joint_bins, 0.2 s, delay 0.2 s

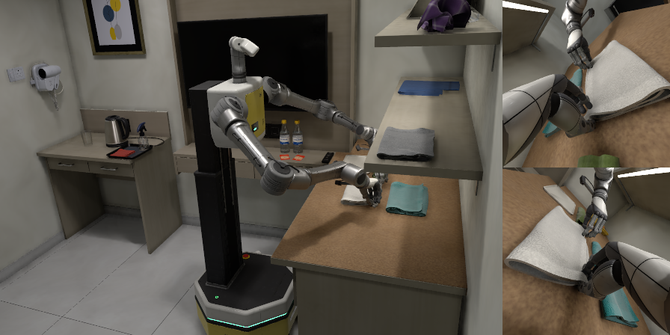R joints 49 43 -66 97 69 -32 -21, 658 -54 22, 22 17 -96, 23 95 22, 7, tips 17 40 134, 26 67 136, 6 59 135, -11 57 131. L joints 42 52 -53 94 94 -38 -51, 663 183 22, 22 -20 -96, -21 95 -24, 23, tips 15 -31 134, 25 -71 136, 6 -69 135, -11 -67 131. Torso joints 746. Base. Camera 873 -1828 887, -37 86 -36, 93 37 -7

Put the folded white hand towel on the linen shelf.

128 128 128 128 128 128 128 0 128 128 128 128 128 128 128 128 128 128 128 128 128 127 128 127 128 128 127 1 128 126 128 127 132 128 128 130 128 128 131 128 128 128 128 128
